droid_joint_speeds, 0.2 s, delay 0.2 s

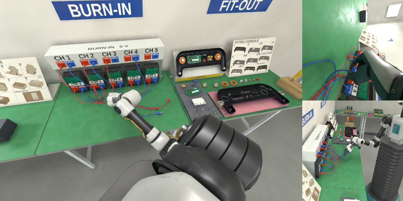R joints 7 12 106 18 -56 -66, 543 -295 94, 57 -43 -70, 61 79 0, 7, tips 15 31 123, 16 62 124, 7 44 73, -10 40 65, -21 39 59. Torso joints 370. Base. Head -49 49. Camera 53 -62 688, 42 -50 -76, -75 -66 2

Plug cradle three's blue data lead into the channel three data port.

[0.14, 0.07, -0.21, 0.11, 0.07, -0.05, 1.00, -0.003, -0.012, 0.002, 0.000, 0.013, 0.001, 0.000, 0.000, 0.004, 0.000, 0.000, 0.003, 0.000, -0.001, 0.004, 0.000, 0.000, 0.000, 0.00, 0.00, 0.00]
